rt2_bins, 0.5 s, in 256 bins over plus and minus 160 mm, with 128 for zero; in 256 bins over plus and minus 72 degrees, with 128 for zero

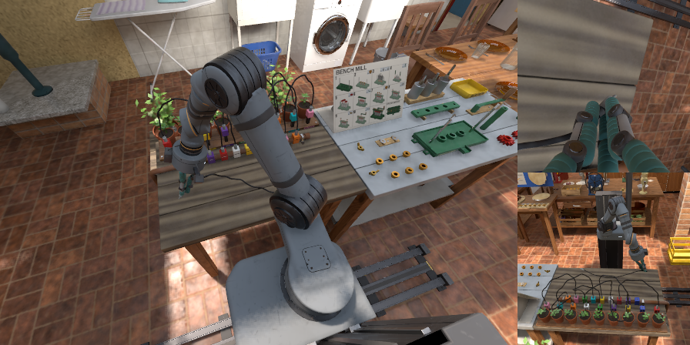R 474 285 130, -5 36 -93, -80 54 25, 10. Base. Head -17 54. Camera 10 147 790, 56 -17 -81, -29 -96 0

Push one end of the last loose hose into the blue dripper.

0 190 115 145 95 96 166 255 128 128 128 128 128
